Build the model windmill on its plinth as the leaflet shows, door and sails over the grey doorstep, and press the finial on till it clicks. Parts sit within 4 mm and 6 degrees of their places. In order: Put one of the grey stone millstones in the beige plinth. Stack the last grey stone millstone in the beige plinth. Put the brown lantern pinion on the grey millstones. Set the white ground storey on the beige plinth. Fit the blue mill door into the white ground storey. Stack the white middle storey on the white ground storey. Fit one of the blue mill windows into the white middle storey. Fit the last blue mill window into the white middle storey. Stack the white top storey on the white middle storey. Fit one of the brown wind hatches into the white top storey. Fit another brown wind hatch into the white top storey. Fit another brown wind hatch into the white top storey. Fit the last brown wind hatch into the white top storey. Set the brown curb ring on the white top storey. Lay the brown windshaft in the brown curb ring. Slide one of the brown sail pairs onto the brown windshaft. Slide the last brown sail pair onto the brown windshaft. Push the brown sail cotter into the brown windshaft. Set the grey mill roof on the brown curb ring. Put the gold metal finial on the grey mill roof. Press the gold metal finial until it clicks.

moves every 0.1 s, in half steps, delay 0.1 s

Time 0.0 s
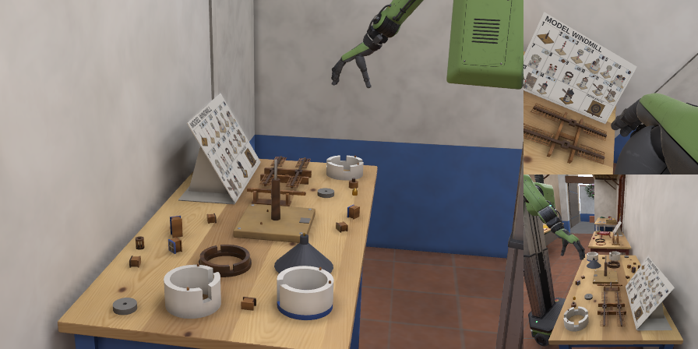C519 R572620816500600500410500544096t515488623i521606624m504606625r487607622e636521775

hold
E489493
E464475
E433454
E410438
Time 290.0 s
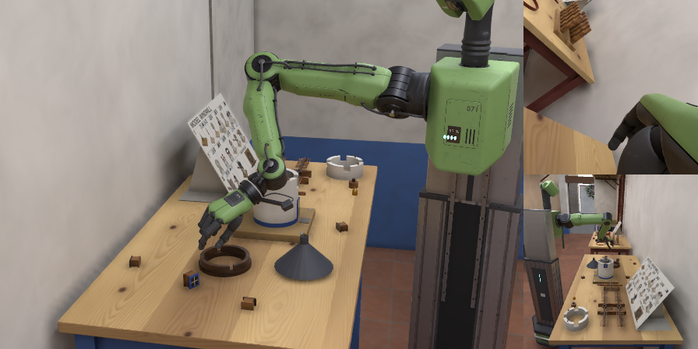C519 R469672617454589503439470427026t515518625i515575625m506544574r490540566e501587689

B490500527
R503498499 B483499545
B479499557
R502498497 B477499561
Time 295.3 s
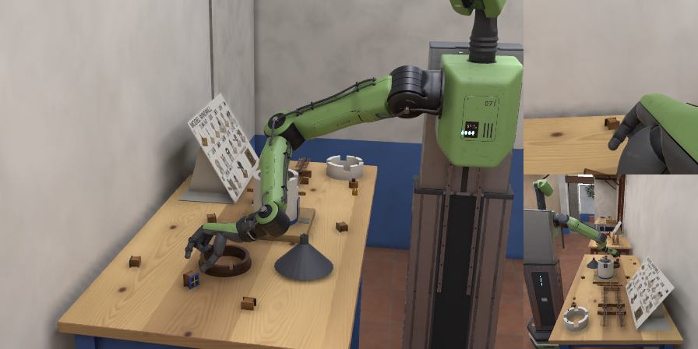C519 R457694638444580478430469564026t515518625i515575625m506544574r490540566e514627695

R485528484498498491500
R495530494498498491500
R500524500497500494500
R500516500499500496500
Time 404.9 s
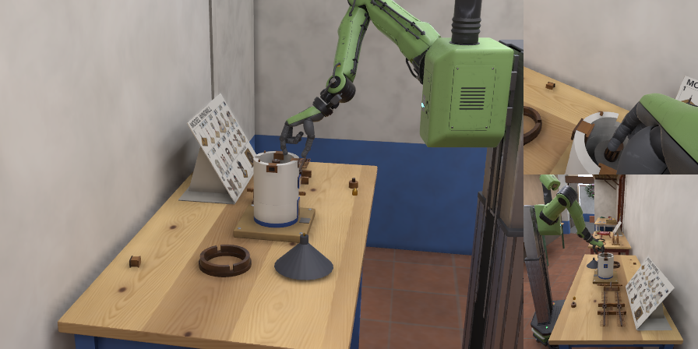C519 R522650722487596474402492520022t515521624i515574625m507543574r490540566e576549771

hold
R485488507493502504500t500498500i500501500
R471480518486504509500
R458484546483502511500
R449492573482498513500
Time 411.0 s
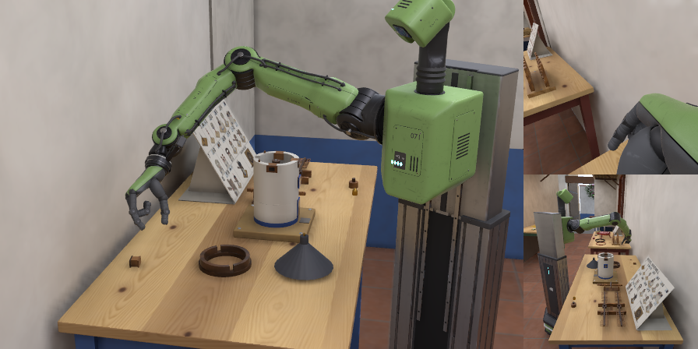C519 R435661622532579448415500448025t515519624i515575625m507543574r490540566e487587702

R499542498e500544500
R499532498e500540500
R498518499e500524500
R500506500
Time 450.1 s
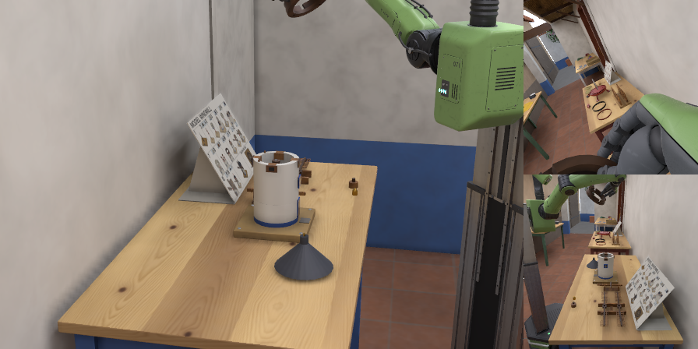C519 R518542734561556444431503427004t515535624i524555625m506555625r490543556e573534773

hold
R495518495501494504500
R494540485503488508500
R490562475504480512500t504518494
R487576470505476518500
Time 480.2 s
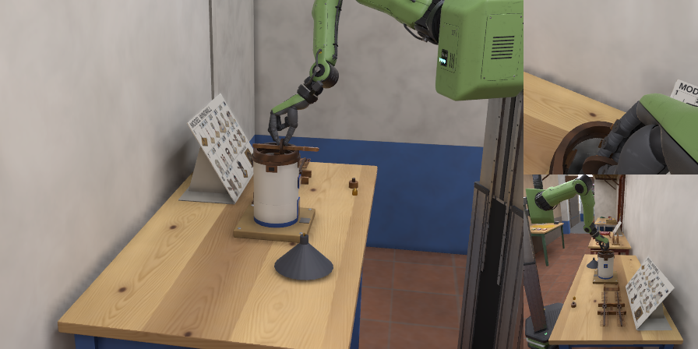C519 R513642725492597475403499525001t515537624i524553625m506553624r490543556e553533766

hold
hold
hold
R502498501500498500500
hold
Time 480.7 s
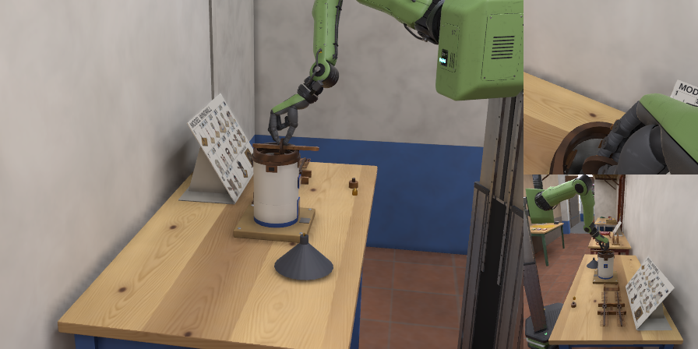C519 R513642725492597475403499525001t515537624i524553625m506553624r490543556e553533766

R502498501500500500500
hold
hold
hold
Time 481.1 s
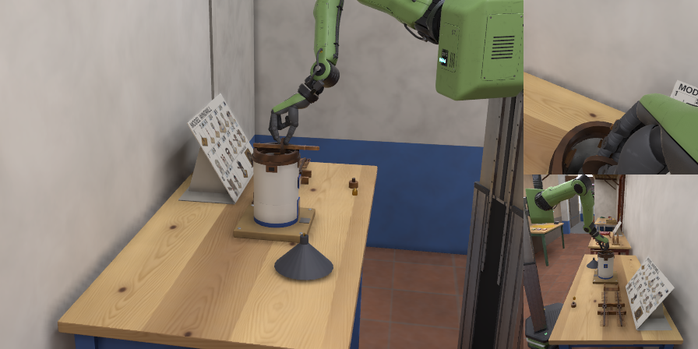C519 R513642726492597475403499525001t515537624i524553625m506553624r490543556e554534767

R500492500e497492497
R500480500e497478497
R500472500e499472498
R502478499e500480500
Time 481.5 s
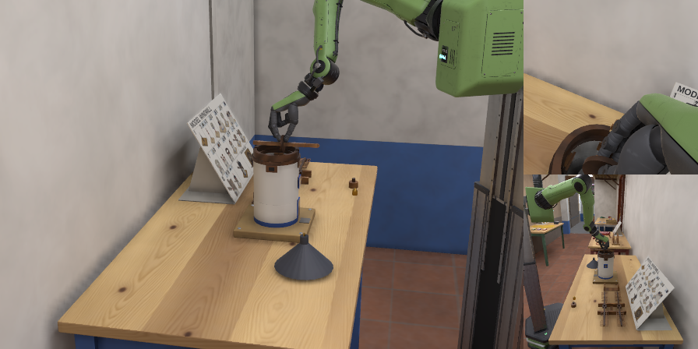C519 R513639726492597475403499525001t515537624i524553625m506553624r490543556e554531767

Re500494500
R500500500
hold
hold
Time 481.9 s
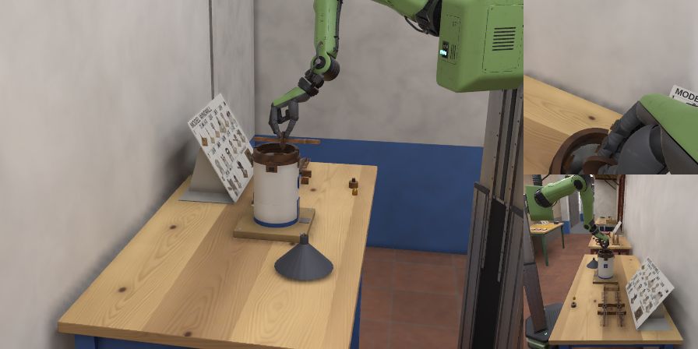C519 R513637726492597475403499525001t515537624i524553625m506553624r490543556e554529767

hold
R499506498504500501500
R499510498508498500500
R498514499508498500500
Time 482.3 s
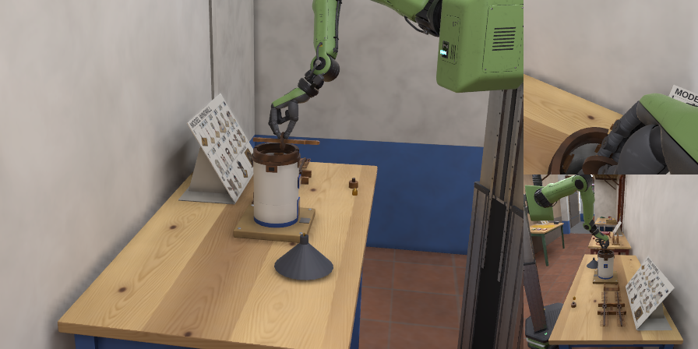C519 R513638726493597477403498524001t515537624i524553625m506553624r490543556e553529766

R497514497508498500500
R499514496508498500500
R501512496508498500500
R501508498
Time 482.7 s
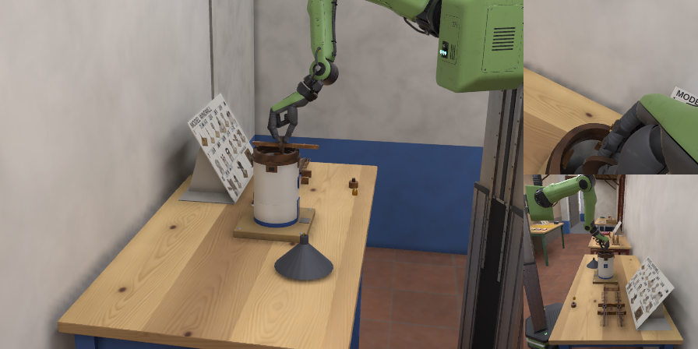C519 R513641725493598483403497523001t515537624i524553625m506553624r490543556e547528759

R499504498
R500504500
R502504499
R501504498
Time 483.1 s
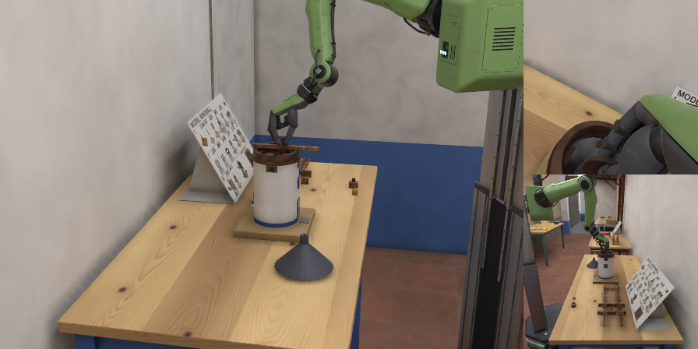C519 R513642725493599485403497523001t515537624i524553625m506553624r490543556e545529756

R499504498
R500502500502498499500
R501500502
R501500502500500500500
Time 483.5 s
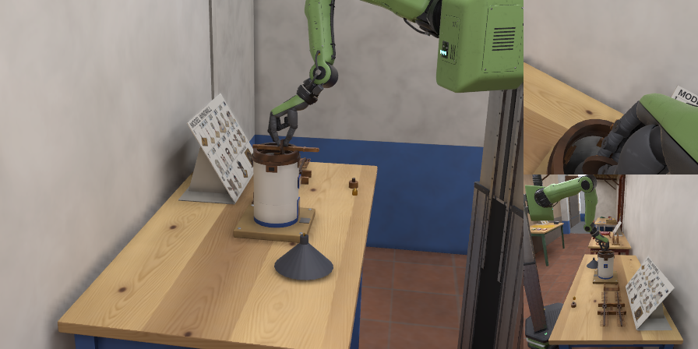C519 R513643725494599485402497522001t515537624i524553625m506553624r490543556e545529755

R500502500t502512496m500493497
R499504498
R499506498
R499506498
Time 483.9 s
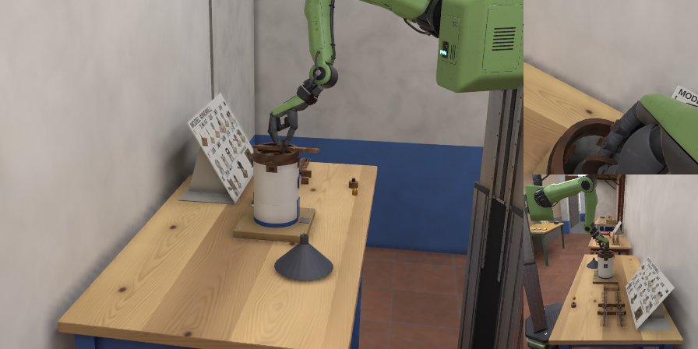C519 R513643725494599485403497522001t515537624i524553625m506553625r490543556e544529754

R500504500500500500500
hold
hold
hold
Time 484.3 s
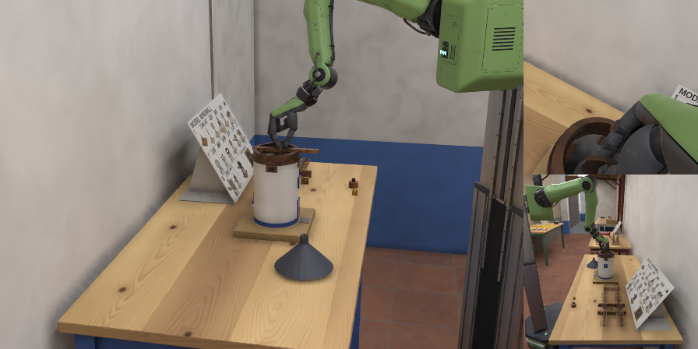C519 R513644725494599486403498522001t515537624i524553625m507553625r490543556e543530753

R500506500e503508503
R500516500e503518503
R502520499e501520502
hold
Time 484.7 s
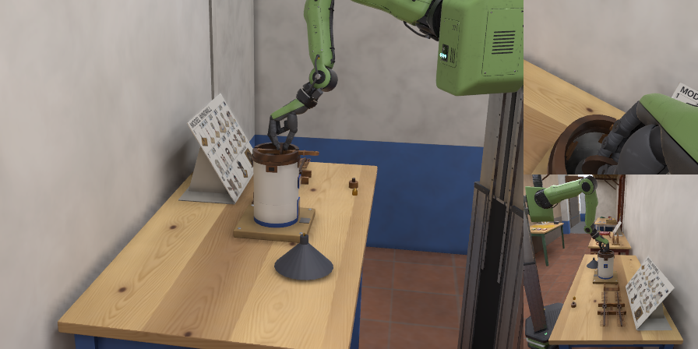C519 R513646725494599486403498522001t515537624i524553625m507553625r490543556e544532754

R500502500
hold
hold
Rt501510497i499496498m499494497
Rt500504499i500498499m500498499
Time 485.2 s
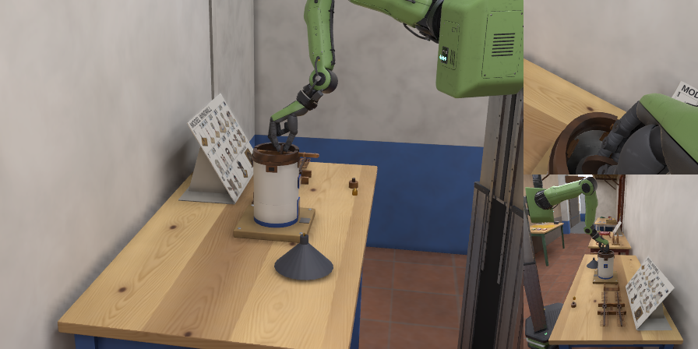C519 R513647725494599486403498522001t515536624i524553625m506553625r490543556e544533754

Rt500499500i500501500m500501500
Rt500498500i500502500m500502500
Rt500497500i500503500m500503500
Rt500496500i500504500m500504500
Rt500491500i500509500m500510500r500499504
Rt500490500i500508500r500498506
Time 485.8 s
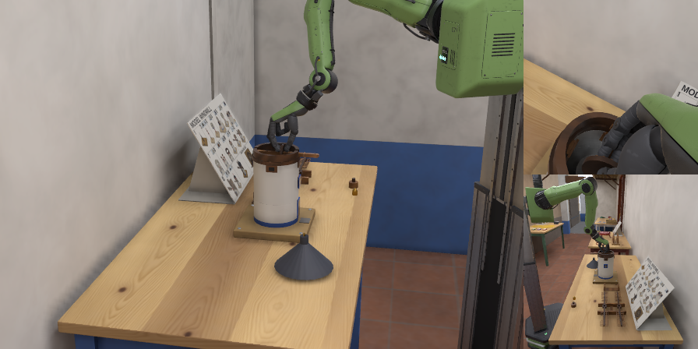C519 R513647725494599486403498522009t515533624i524557625m506557625r490543556e544533754

Rt500490501i500506501m500506501r500498508
Rt500492501
Ri500501500r500500504
Rm500501500r500500502
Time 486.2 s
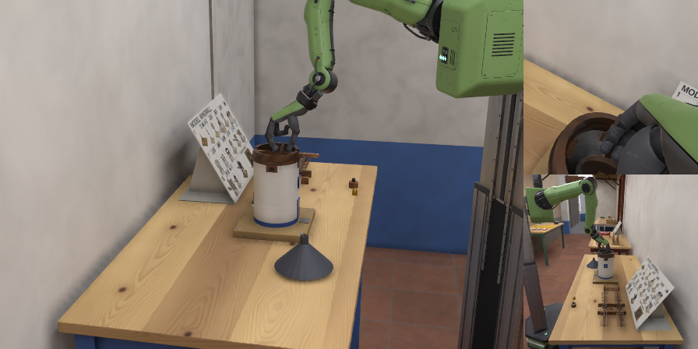C519 R513647725494599486403498522024t515525624i524565626m506564625r490540564e544533754

Rt500499501
Rt500502500i500499500m500499500
Rt500508499i499497499m500497499r500500499
R499498498t501513497i499494499m500494498r500500497
R498492501
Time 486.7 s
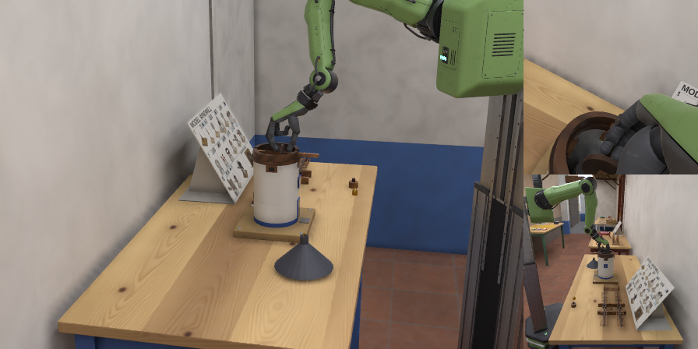C519 R513647725495599485403498522019t515528624i523563625m506563625r490540565e544533754

R499480502499498502500t499498501i501504501m500504501r500500502
R501472504497498505500t499493503
R504468505498498507500t499492503
R505472503498498507500
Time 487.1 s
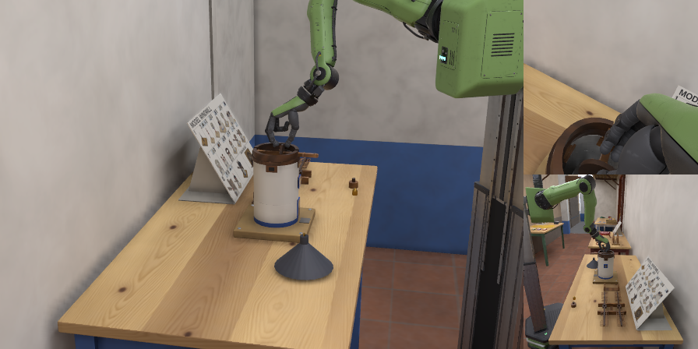C519 R513643726492598484402496521019t515530624i524564625m506565625r490540566e547532759

R502482501t500499500
hold
hold
hold
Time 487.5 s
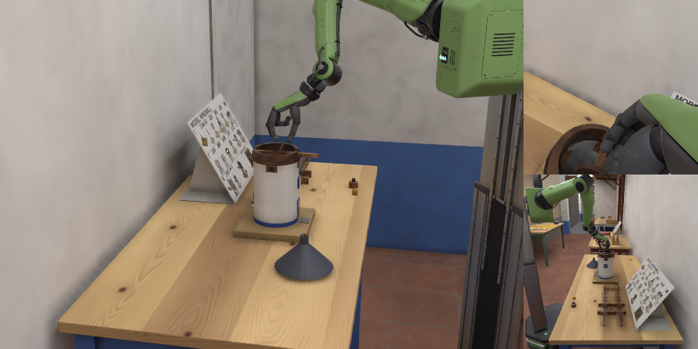C519 R513640726490598483402493520022t515528625i524565625m506565625r490540566e552531765

R484488503500504506500t500497500i500503500m500503500
R465476510500506513500t500490500i500510500m500510500
R447472526501510516500
R438478545501514516500m500507500
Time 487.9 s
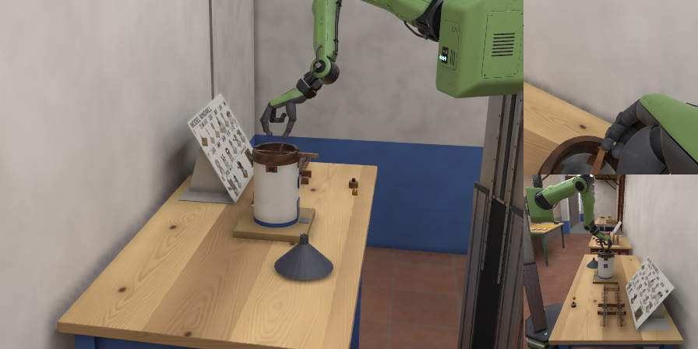C519 R508637728484597484404488523033t515523625i524571625m506571625r490540566e552530764

R442496565503514512500
R453514581504512505500
R468528589504510499500
R480534594505508494500
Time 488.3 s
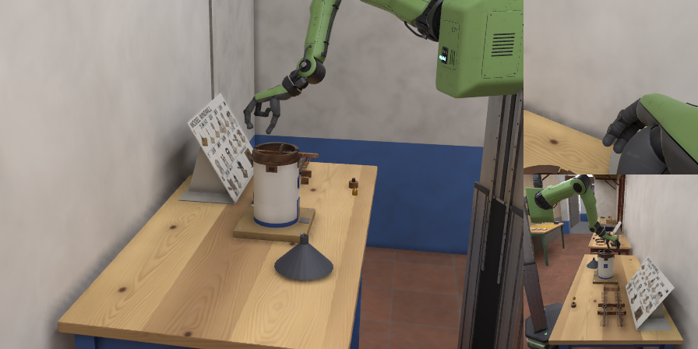C519 R496637742476596487407482533042t515518625i524575625m507576625r490540566e555532768

R492538592506506492500
R498538592506504492500
R506538592505504490500
R511534593503502491500
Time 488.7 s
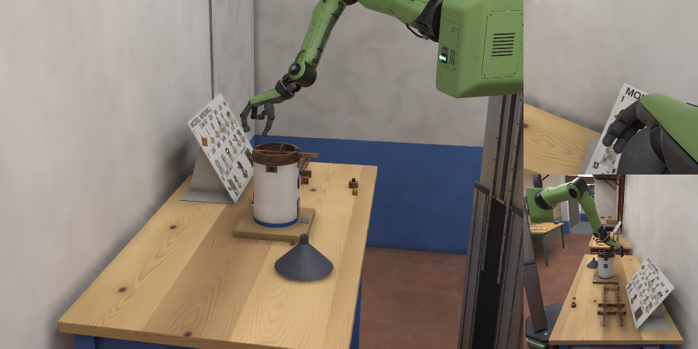C519 R494645763482598492408486536042t515518625i524575625m507576625r490540566e561539776

R517532593503500489500
R523530593503498489500
R529528591503496489500
R533524590501496489500
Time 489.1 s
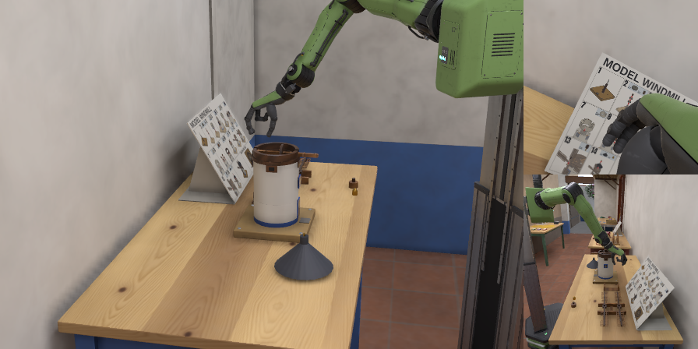C519 R498652783490599493406493535042t515518625i524575625m507576625r490540566e568546782

R539520591502496491500
R543518589502494491500
R548514586500492492500
R555512582498490492500
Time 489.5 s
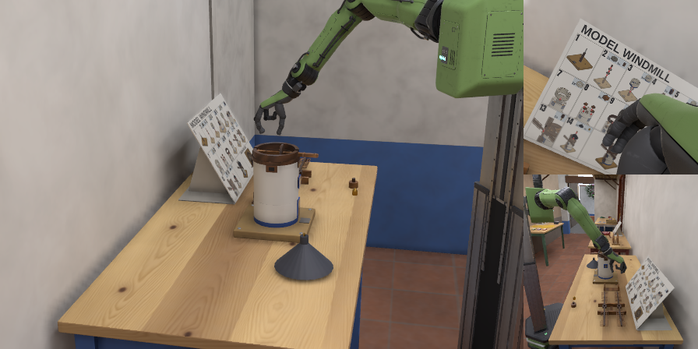C519 R507656803497600494405500531042t515518625i524575625m507576625r490540566e576552788

R561510580498488494500
R564506575498488494500
R564504567498488494500
R560502555499488496500
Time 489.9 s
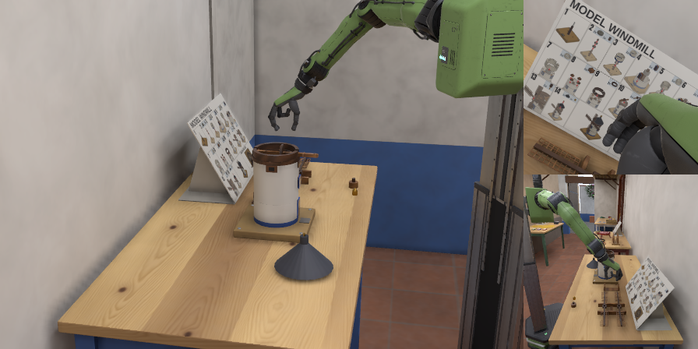C519 R520658820503600492403504522042t515518625i524575625m507576625r490540566e586558792

R547502538499490498500
R532500524499494498500
R516500512
R505500503500500500500
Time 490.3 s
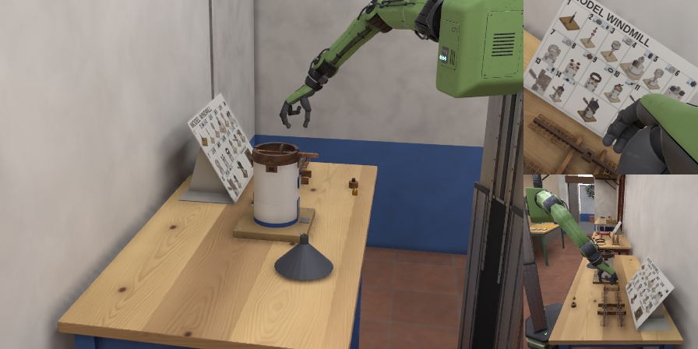C519 R529658828505600492401506516042t515518625i524575625m507576625r490540566e592562793

hold
hold
R500500500
R500506500e500508500
R500520500e500520500
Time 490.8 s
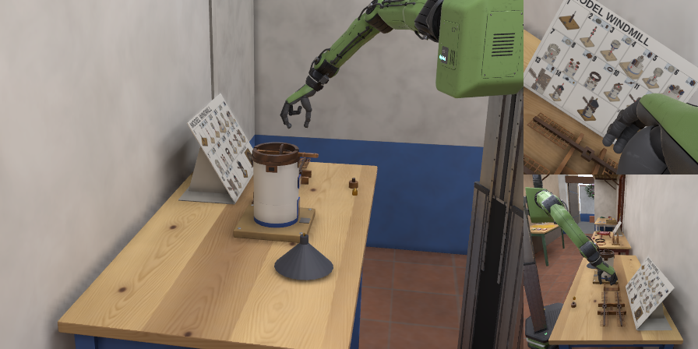C519 R529658828504600492401506516042t515518625i524575625m507576625r490540566e592562793

R500534500e500534500
R500546500e502542499
R500554500e504548501
R498556501e504548501
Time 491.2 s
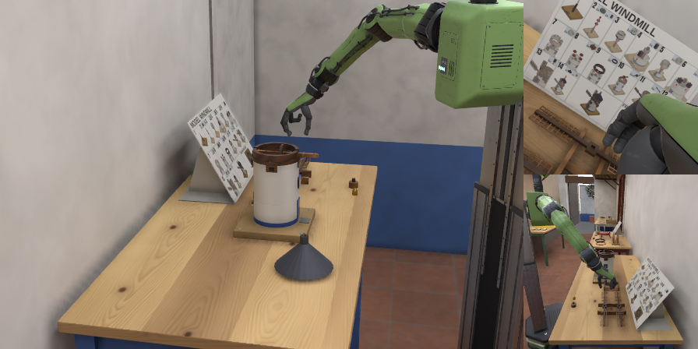C519 R529667828504600492401506516042t515518625i524575625m507576625r490540566e592569793

R498550501e502546499
R496546501498498499500e500544500
R496548501e500544500
R497548503e502546499
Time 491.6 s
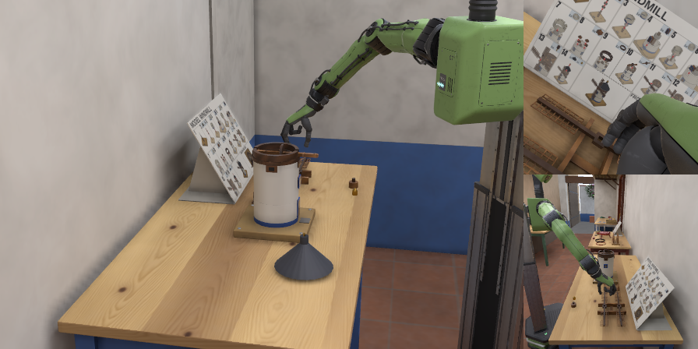C519 R529677827504600492401505516042t515518625i524575625m507576625r490540566e593579794

R499546502e500544500
R499548502e502546499
R498548501e502546499
R496542501e498544501
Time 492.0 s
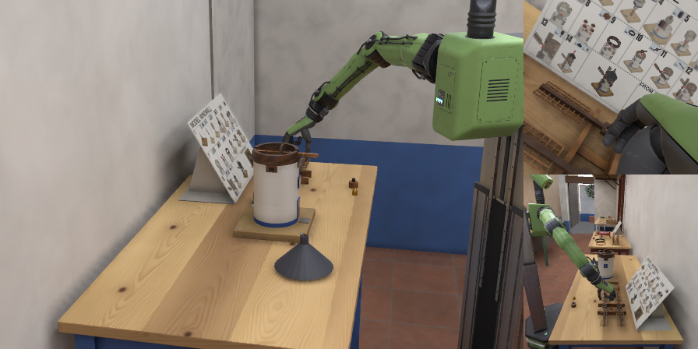C519 R530687828504600492401505516042t515518625i524575625m507576625r490540566e593589793

R496528501e496536499
R499514502e498518499
hold
hold
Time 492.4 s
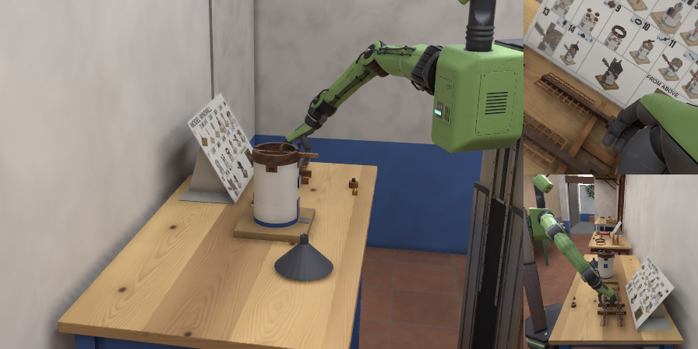C519 R529692828505600491401506516042t515518625i524575625m507576625r490540566e592597793

hold
hold
R503510495502500501500
R507520489505502503500
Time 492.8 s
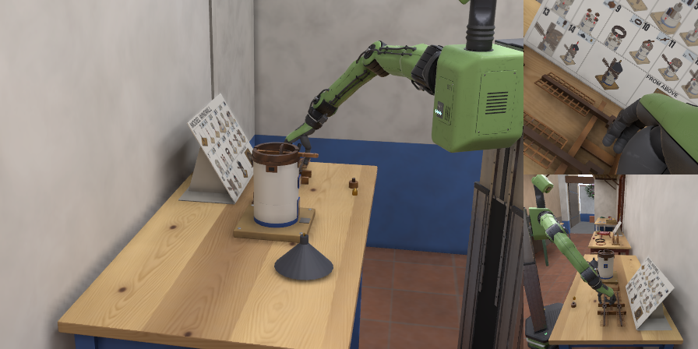C519 R529692828505600492401506516042t515518625i524575625m507576625r490540566e592596793

R507528489507504504500
R506528492510506505500
R505524494510506505500
R501514496507504504500
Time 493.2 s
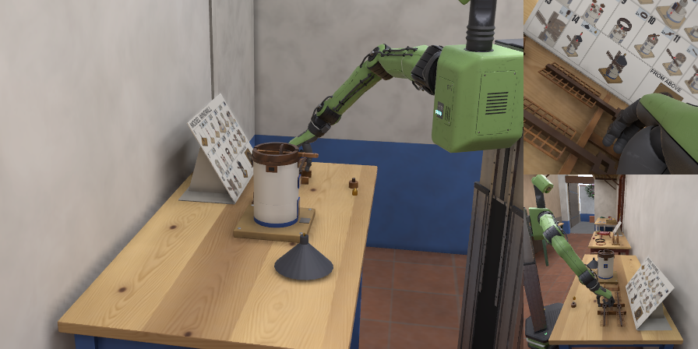C519 R531698826501600497402502519042t515518625i524575625m507576625r490540566e595599794

R501506498
hold
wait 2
Rt500506500i500495500m500495500
hold
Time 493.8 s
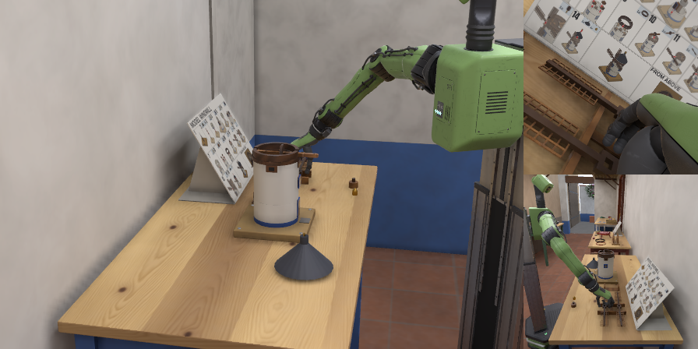C519 R531700826500600500402500520042t515518625i524575625m507576625r490540566e597600794

Rt500506500i500495500m500495500
Rt500505500i500495500m500495500
Rt500505500i500495500m500495500
Rt500505500i500495500m500495500
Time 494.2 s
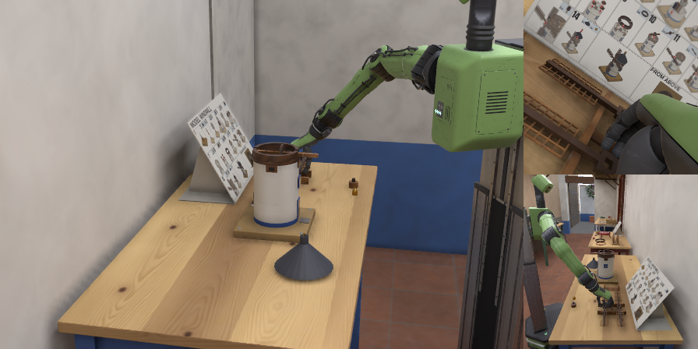C519 R531700826500600500402500520028t515526625i524568625m506569625r490540566e597600794

Rt500505500i500495500m500495500
Rt500505500i500495500m500495500
Rt500503499i499498499m500499499
Rt501510497i499496498m500497498r500500498
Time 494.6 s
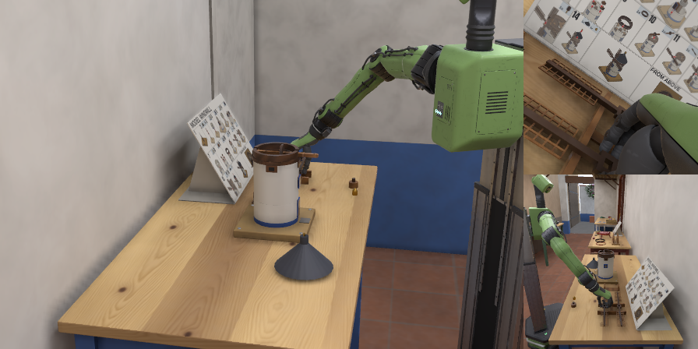C519 R531699826500600500402500520021t515528625i524564626m507565626r490540566e597600794

Rt501516495i498494498m499494497r500500497
Rt502518494i499492498m499492497
Ri499491498r500500497
Rr500500497
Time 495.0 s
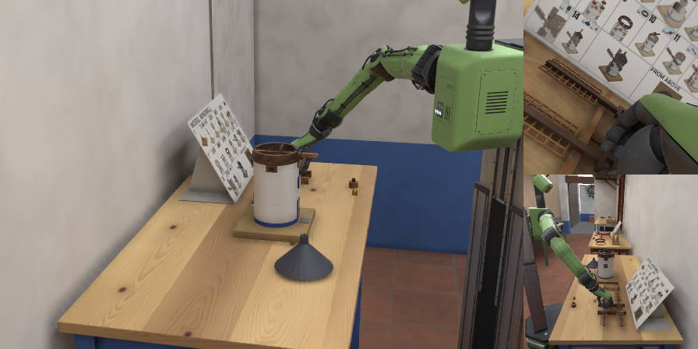C519 R531700826500600500402500520019t515531624i524565625m506565625r490540563e597600794

Ri499490497
Rt501516495r500500497
hold
R500494500
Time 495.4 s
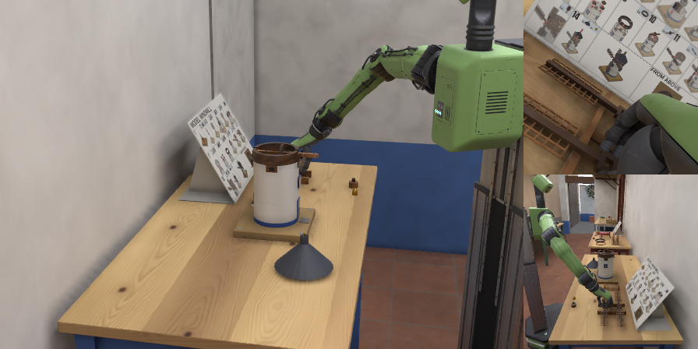C519 R531700826500600500402500520019t515531624i524564625m506565625r490541560e597600794

R500482500r500501497e498482501
R500468500e498468501
R499462498e500460500
R501466498t502516495r500501499e500466500
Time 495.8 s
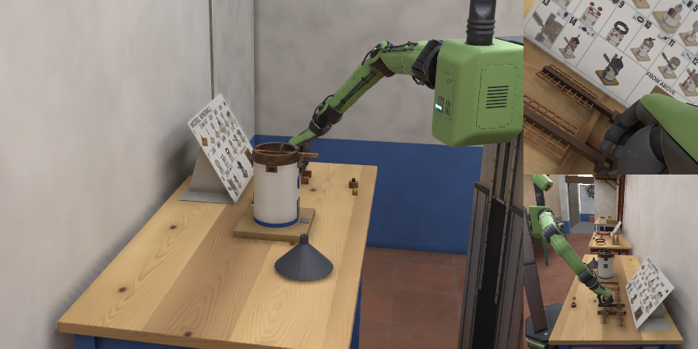C519 R531695826500600500402500520019t515531624i524564625m506565625r490541557e597597794

R501482498e500480500
hold
hold
hold
